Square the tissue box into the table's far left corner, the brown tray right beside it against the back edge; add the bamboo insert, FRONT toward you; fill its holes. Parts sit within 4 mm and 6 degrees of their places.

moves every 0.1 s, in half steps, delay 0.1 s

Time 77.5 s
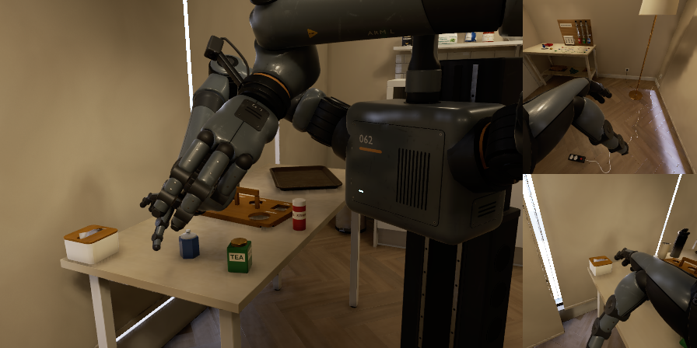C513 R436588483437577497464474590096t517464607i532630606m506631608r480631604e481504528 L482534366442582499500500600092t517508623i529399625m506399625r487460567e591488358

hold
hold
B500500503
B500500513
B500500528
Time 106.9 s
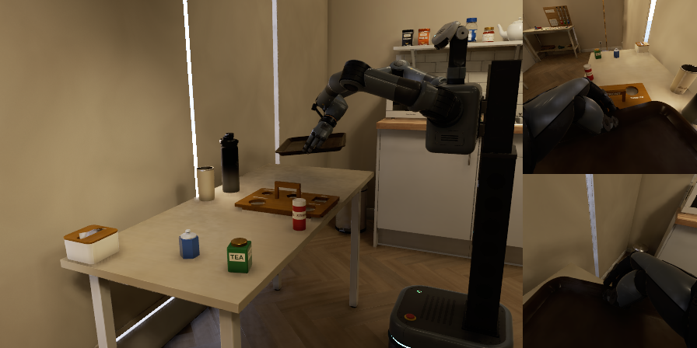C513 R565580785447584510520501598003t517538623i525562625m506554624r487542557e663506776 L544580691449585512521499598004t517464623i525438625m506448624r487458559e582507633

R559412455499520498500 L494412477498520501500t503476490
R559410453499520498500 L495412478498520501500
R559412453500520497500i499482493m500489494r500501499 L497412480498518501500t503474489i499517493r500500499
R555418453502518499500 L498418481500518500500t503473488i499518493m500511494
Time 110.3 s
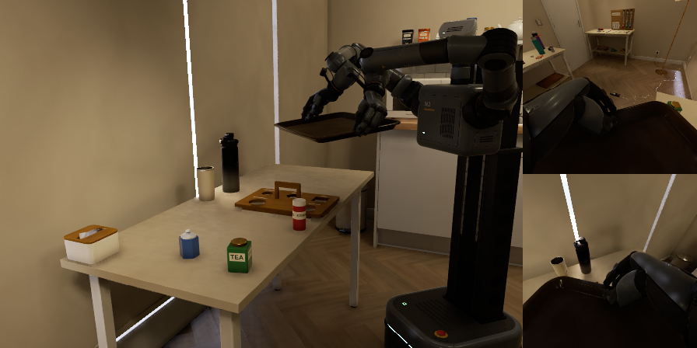C513 R544546656450585481467501594003t517538623i525562625m506554624r486543556e601488724 L575545564450585484467499594003t517463623i525438624m506449624r486457557e662491549

B500500550
L499498506 B500500541
B500500532
B500500523
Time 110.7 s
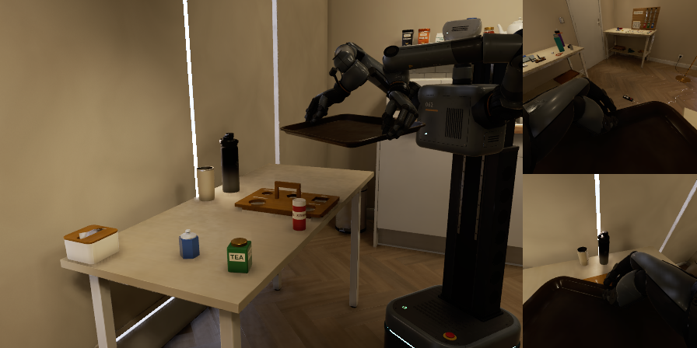C513 R546545633454585474452501588003t517538623i525562625m506554624r486543556e592488709 L591545547453585476453499588003t517463623i525438625m506449624r486457556e680491545

R501500502 L498498504 B500500514
R501498504 L497498505i498520492m500510495 B501500505
B506500500
B513500499
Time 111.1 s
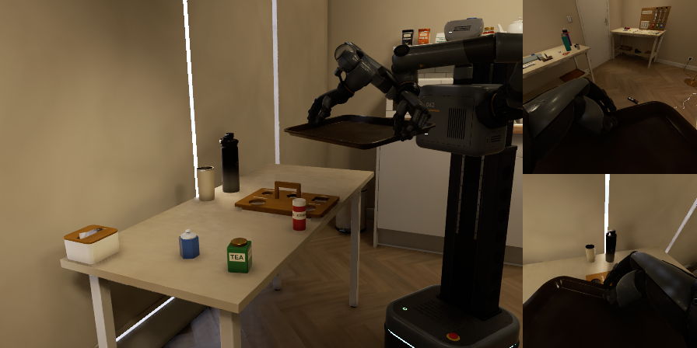C513 R547545626455585472448501586003t517538623i525562625m506554624r486543556e590488704 L596545542454585474449499586003t517463623i525438625m506449624r486457556e685491545

R498502497 B522500500
B530500501
Rt503525489i498480492 B538500501
B545500501
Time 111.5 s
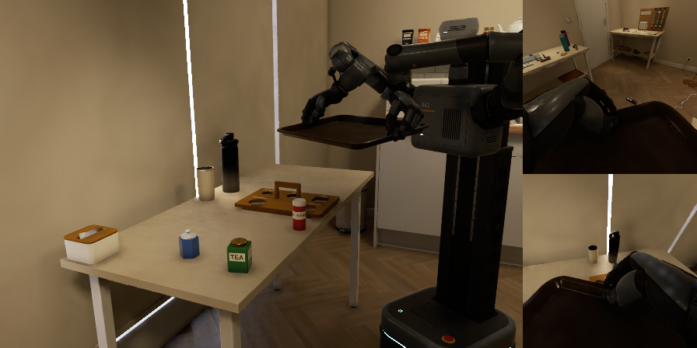C513 R540545622455584471448501586003t517538623i525562625m506554624r486543556e582488700 L589545539454585473449499586003t517463623i525438625m506448624r486457556e677491541

L498500501 B552500502
B557500502
B561500502
B564500502
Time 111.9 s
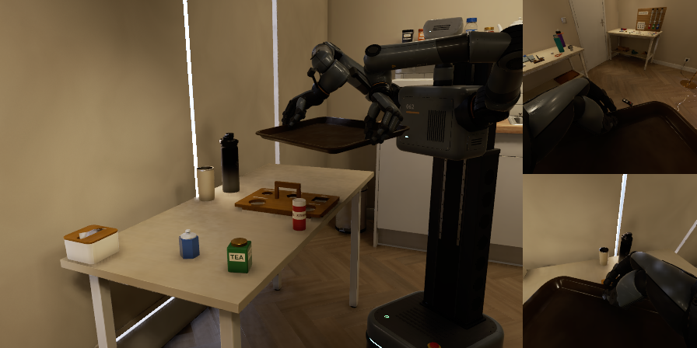C513 R521545611455584471448501585003t517538623i525562625m506554624r486543556e563488688 L571545527454585473448499586003t517463623i525438625m506448624r486457556e659491529

B567500503
B569500503
B569500503
B568500502
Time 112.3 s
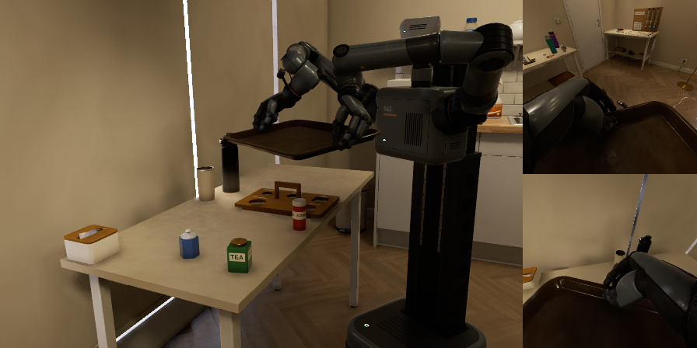C513 R497545594455585471447501585003t517538623i525562625m506554624r486543556e538488672 L546545511454585473448499585003t517463623i525438625m506448624r486457556e635491514

B566500502
B563500502
B560500502
B555500502
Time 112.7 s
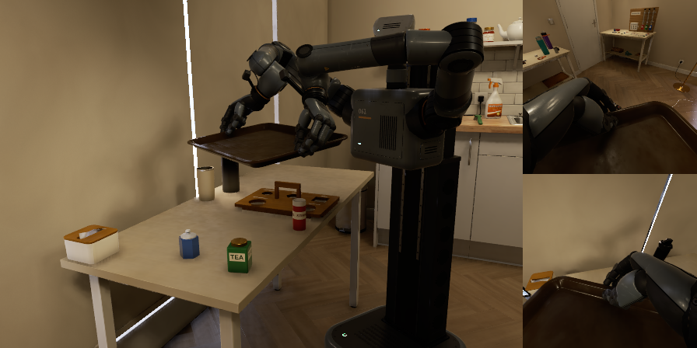C513 R472546578456585471447501585003t517538623i525562625m506554624r486543556e514488657 L522546495455585473447499585003t517463623i525438625m506448624r486457556e611491499

B549500502
B542500501
B535500501
B527500501
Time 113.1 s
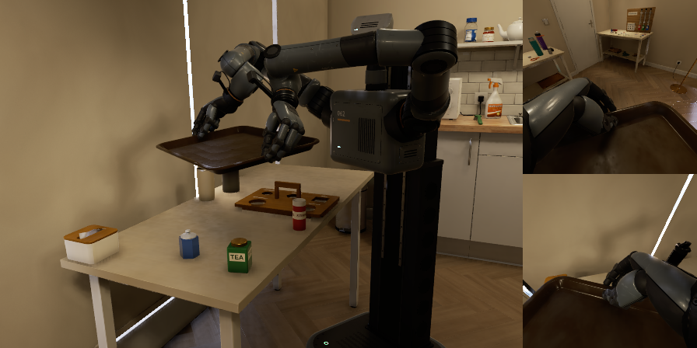C513 R454546566456585471447501585003t517538623i525562625m506554624r486543556e495488644 L504546483455585473447499585003t517463623i525438625m506448624r486457556e593491487

B518500501
B510500500
B503500497
B500500490
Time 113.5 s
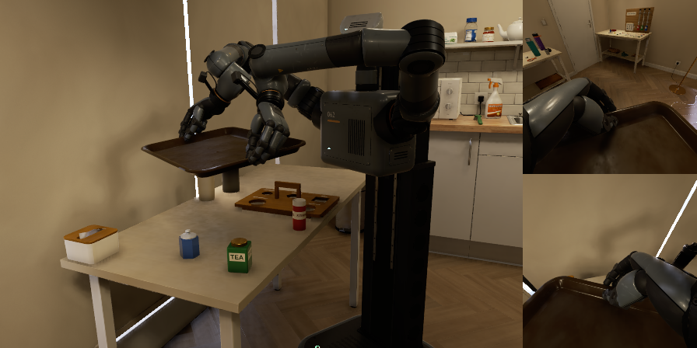C513 R446546560456585471446501584003t517538623i525562625m506554624r486543556e487488639 L497546478455585473446499584003t517463623i525438625m506448624r486457556e586491483

B500500479
R501498502 L498498504 B500500467
R497500502 B500500456
R498500504 B500500447
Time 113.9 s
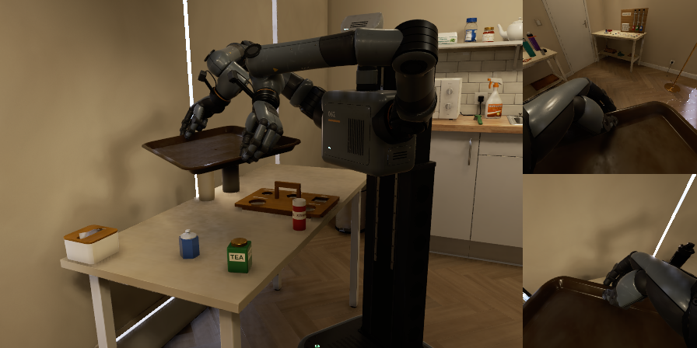C513 R445545568454585473451501587003t517538623i525562625m506554624r486543556e490488645 L492545483453585475451499587003t517463623i525438625m506448624r486457556e580491483

L499496506 B500500439
B500500433
R504498502 L501498504t503474489i498521491 B500500428
B500500424
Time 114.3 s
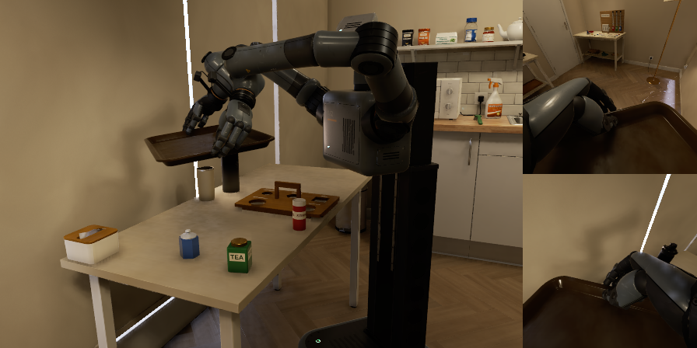C513 R442545595450585481467501594003t517538623i525562625m506554624r486543556e499488663 L473545503450585484467499594003t517463623i525438625m506448624r486457556e560491487

B500500421
B500500419
R503498500 B500500420
B500500423
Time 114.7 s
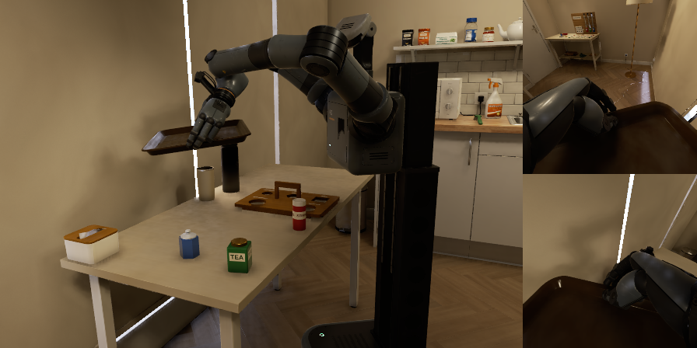C513 R445546631447585493490501599003t517538623i525562625m506554624r486543556e517488683 L454546534447585496490499599003t517463623i525438625m506448624r486457556e535491498

B500500428
B500500434
B500500441
Rt502525489i498479491m500491495 B499500449
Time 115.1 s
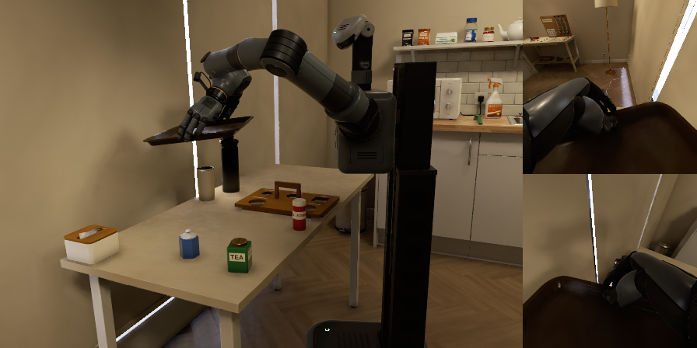C513 R456546662447585505512501599003t517538623i525562625m506554624r486543556e537488698 L443546566448585507512499599003t517463623i525438625m506448624r486457556e514491513

B499500459
R501496494 L503498498 B500500469
B501500480
R498498494 B500500491
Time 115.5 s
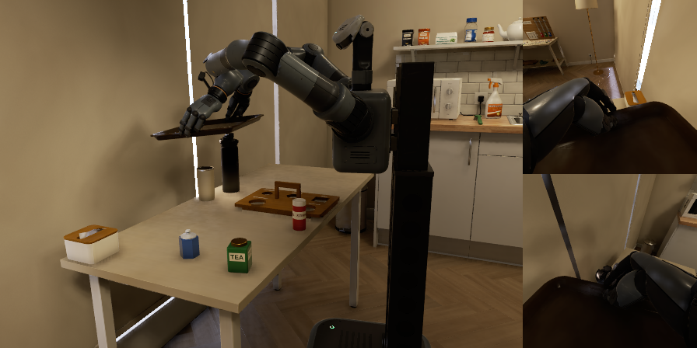C513 R466546680448585512525502597003t517538623i525562625m506554624r486543556e551488704 L441545586449585514525499597003t517463623i525438625m506448624r486457556e504491524

R498500494 L500498497
hold
hold
L501498502
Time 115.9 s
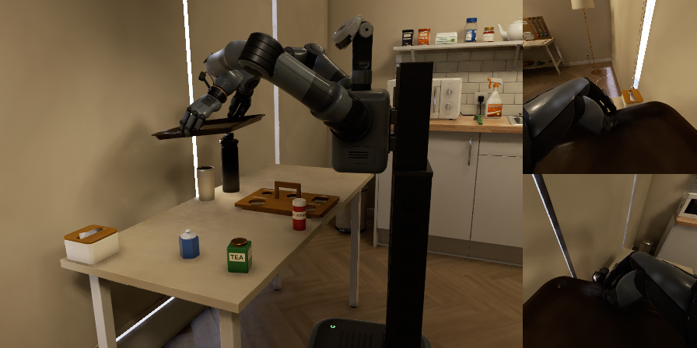C513 R467546681448585513526501596003t517538623i525562625m506554624r486543556e553488704 L440545588449585515526499596003t517463623i525438625m506448624r486458556e503491526

hold
hold
hold
R498508491 L496510495
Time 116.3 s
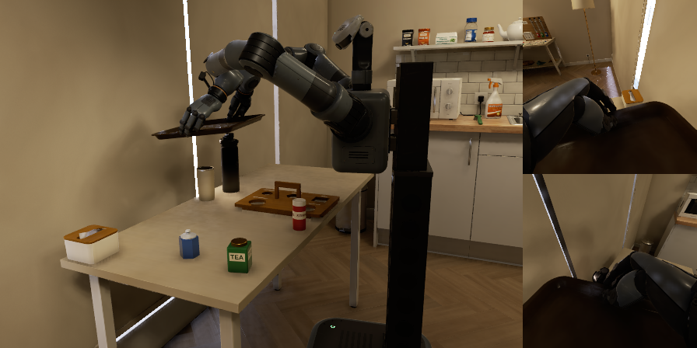C513 R467546681448585513526502596003t517538623i525562625m506554624r486543556e552488704 L440545588449585515526499596003t517463623i525438625m506448624r486458556e503491525

R492522483503502500500 L487524487498502501500
R486540473503504500500 L475542479500504503500
R478554463501504502500 L463556470500506503500
R475568456501504502500 L456568464500506503500
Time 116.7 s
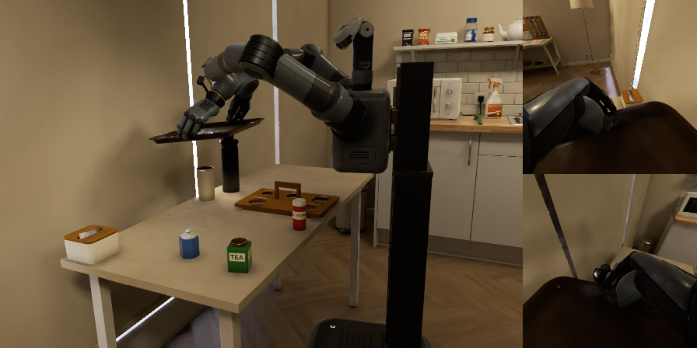C513 R466550678448584514528501596003t517538623i525562625m506554624r486543556e548489702 L437550586449584516528499596003t517463623i525438625m506448624r486458556e502493524

R474574452502506503500 L453574461500506503500
R473578450502506503500 L455578459501508504500
R473576450502506503500 L453578458501508504500
R474576449502506503500 L452578459500506503500
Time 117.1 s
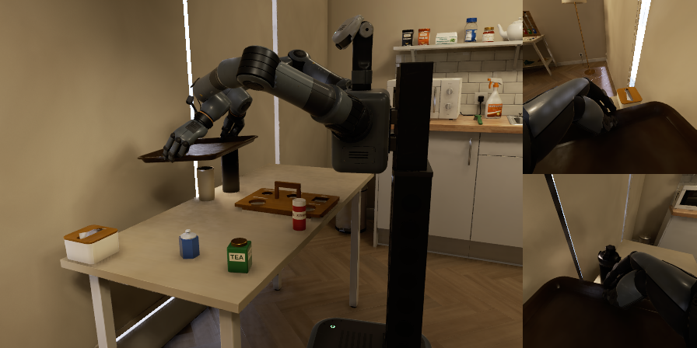C513 R460566669447583517532501595003t517538623i525562625m506554624r486543556e535495694 L427566577448583519532499595003t517463623i525438625m506448624r486458556e501500519

R476576450504506502500 L453576461500506503500e489528496
R474578452501506502500 L453578461501508504500e489528499
R474576452501506502500 L453578461501508504500
R474576452502506503500 L455578459500508503500
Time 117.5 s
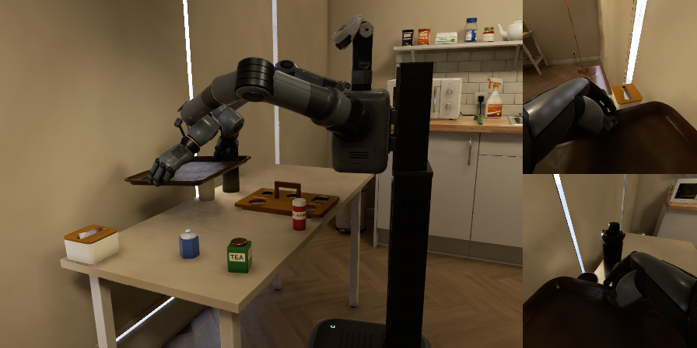C513 R454583658446582521537501593003t517538623i525562625m506554624r486543556e523506682 L417583569447582522537499593003t517463623i525438625m506448624r486458556e499507518

R474576452502506503500 L455578459500506503500
R475578453502504503500 L454578462501506504500
R476576458502504503500 L457576465501506504500
R482574468501504502500 L468576472500506503500
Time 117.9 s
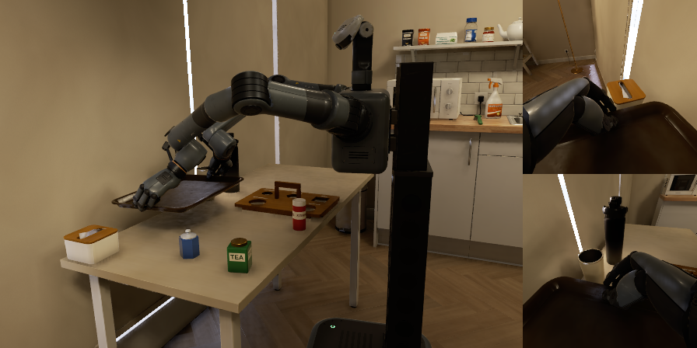C513 R448600648446580524541501591003t517538623i525562625m506554624r486543556e515520668 L406600560447581525541499591003t517463623i525438624m506448624r486458556e495515518

R490570478 L479570481
R497554490 L491554489
R500534497503500500500 L499536496
R501516502 L502516499
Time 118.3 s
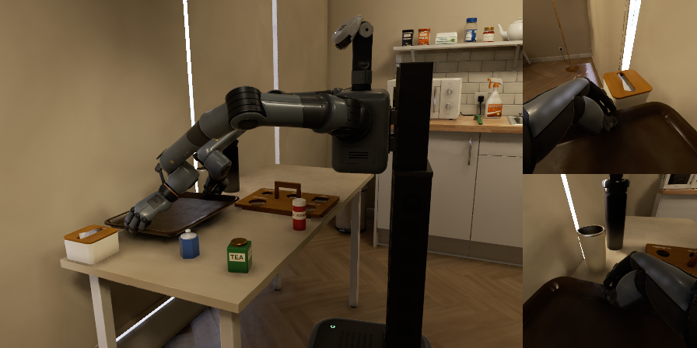C513 R445615642446580525543501590003t517538623i525562625m506554624r486543556e513533659 L401615556447580527544498590003t517463623i525439624m506449624r486458556e492524521

L502504499
hold
L502498499498500501500t504475489i498522490m500509495
hold
hold
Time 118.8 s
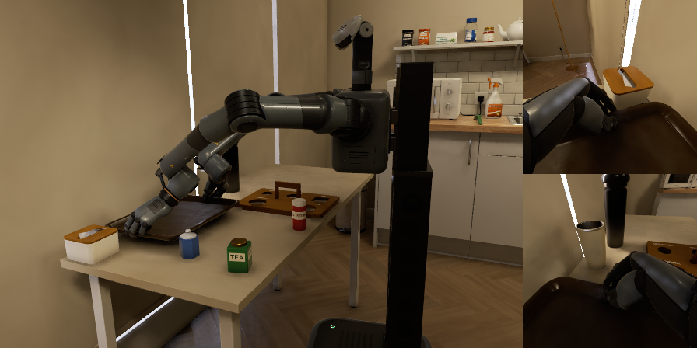C513 R445618643445580526543501590003t517538623i525562625m506554624r486543556e513535658 L401617556447580527544499590003t517463623i525439624m506449624r486458556e491525522

hold
Rt503524489
L502498499
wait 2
R502510499 L502508499
R502520499 L503518498
R502524499 L502524499
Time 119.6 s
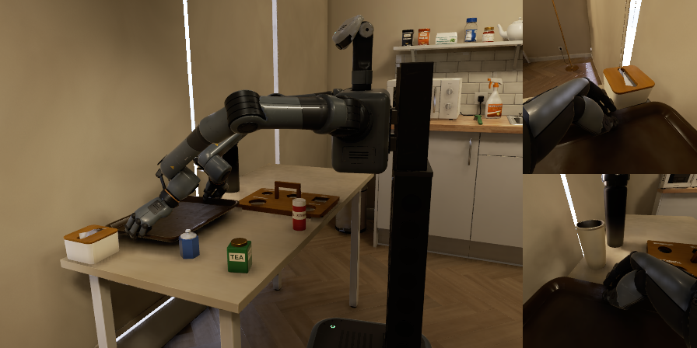C513 R445619642445580526543501590003t517538623i525561625m506554624r486543556e513535658 L402619555447580527544499590003t517464623i525439624m506449624r486458556e491526522

R502522499502500499500 L502522499498500501500
R503518500 L502518499
R503514500 L502510499
L500504500
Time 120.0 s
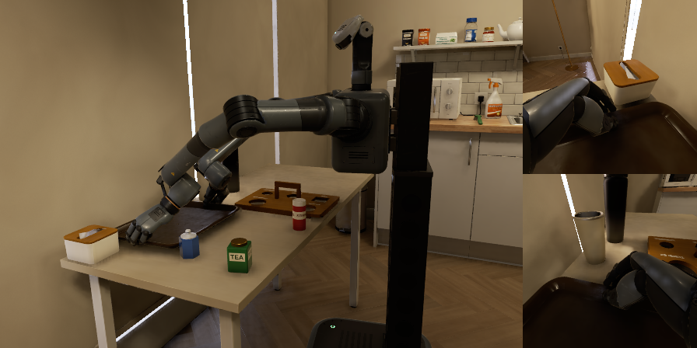C513 R446624642446580526543501590003t517538623i525561625m506554624r486543556e513539656 L402623555447580527544499590003t517464623i525439624m506449624r486458556e491528523

hold
R501498502
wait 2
R500500500500500500500t501513496i499489496m500495498 Lt501486496i499511496m500504498
Rt500501500i500499500m500499500 Lt500499500i500501500m500501500
Rt500499500i500501500m500501500 Lt500501500i500499500m500499500
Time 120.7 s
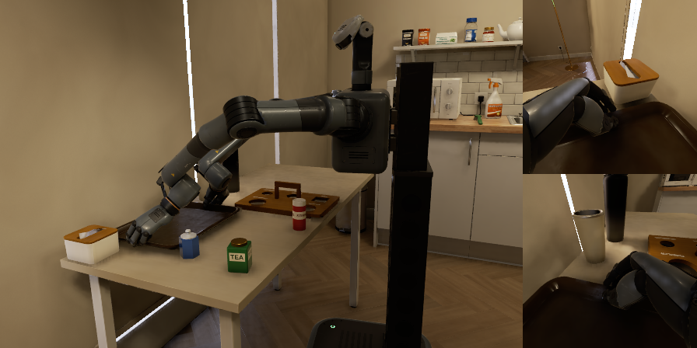C513 R445625642445580525543501590004t517538623i525562625m506554625r486543556e513540656 L401624555447580527544499590004t517464623i525439624m506449624r486458556e490529523

Rt500499500i500502500m500501500 Lt500501500i500498500m500499500
Rt500499500i500502500m500502499 L501500502500500500500t500501499m500498499
Rt500498500i500502500m500502499 Lt500502500i500498500m500498499
Rt500490500i501507500m500512499r500498504 Lt500508500i501492500m500486500r500501504
